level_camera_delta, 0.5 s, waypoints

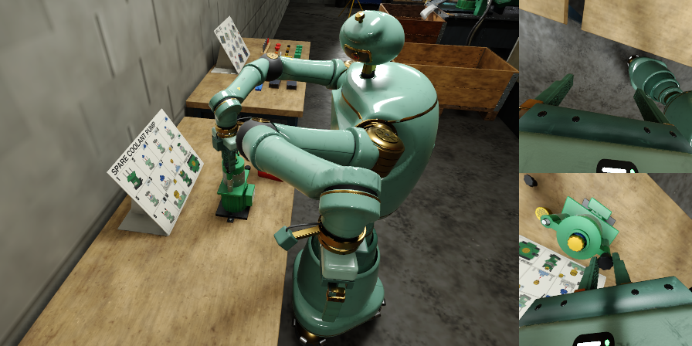R -89 611 803, 0 100 0, 60 0 -80, 25. L 126 493 308, 0 100 0, 10 0 99, 110. Base. Camera 853, 1 63 78, 100 -2 0

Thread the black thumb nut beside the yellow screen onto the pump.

R498502500499630501475 L499500500 B500500500
